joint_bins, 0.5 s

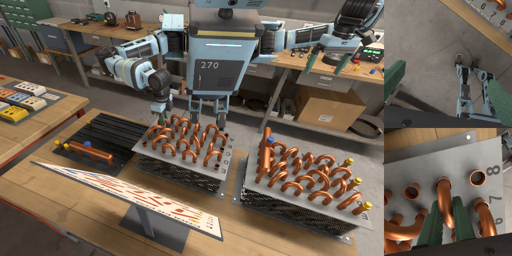R joints 90 62 -77 121 -99 91 -10, 401 -284 173, 1 0 -100, -93 37 0, 14. L joints 142 60 -95 104 114 -110 48, 409 332 440, 0 0 -100, 0 -100 0, 110. Torso joints 473. Base. Camera 1027 -199 705, -74 6 -67, 4 100 5

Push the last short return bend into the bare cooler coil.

128 128 128 129 128 128 129 60 128 129 128 129 128 128 128 255 128 128 128 128
